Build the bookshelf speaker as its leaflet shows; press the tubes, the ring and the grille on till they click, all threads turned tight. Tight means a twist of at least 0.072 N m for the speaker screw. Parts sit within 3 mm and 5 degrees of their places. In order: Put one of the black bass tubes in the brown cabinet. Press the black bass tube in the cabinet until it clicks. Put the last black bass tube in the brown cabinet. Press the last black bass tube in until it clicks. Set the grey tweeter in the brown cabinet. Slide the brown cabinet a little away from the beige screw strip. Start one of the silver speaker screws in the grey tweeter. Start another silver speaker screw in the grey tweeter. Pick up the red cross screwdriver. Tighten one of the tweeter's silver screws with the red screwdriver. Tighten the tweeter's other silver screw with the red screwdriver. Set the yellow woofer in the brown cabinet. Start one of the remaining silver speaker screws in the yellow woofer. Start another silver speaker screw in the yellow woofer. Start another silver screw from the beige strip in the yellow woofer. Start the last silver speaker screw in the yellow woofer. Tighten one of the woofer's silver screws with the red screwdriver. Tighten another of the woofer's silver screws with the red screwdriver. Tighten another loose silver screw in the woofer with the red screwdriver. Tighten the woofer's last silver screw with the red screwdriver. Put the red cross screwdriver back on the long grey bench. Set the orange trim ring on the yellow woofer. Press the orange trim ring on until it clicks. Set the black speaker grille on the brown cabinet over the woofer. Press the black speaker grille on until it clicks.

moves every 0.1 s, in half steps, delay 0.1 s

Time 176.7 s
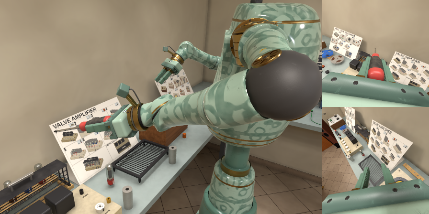C523 R495586528435567464452501587034e593575573 L451574389408531525526500596029e539523324

hold
hold
hold
hold
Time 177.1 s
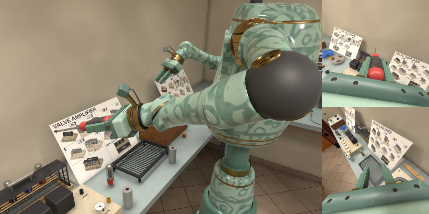C523 R495586528435567464451500587034e593575573 L451574389408530525526500596029e539523324

R500502500 L500502500
R500510498e500500510 L500510500e498508500
R500522500e501506516 L502522500e496518500
R500532502e499518516 L502532500e498526500
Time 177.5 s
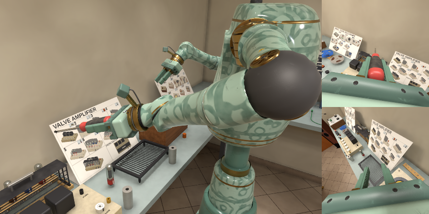C523 R495587528435567464452501587034e593575574 L451575389408530525526500596029e538524324

R500540502e499528514 L500540500e496534500
R502548500e500532510 L500548500e494540502
R500552498e502534508 L500552500e492542502
R500546498e500534506 L500546500e494540502
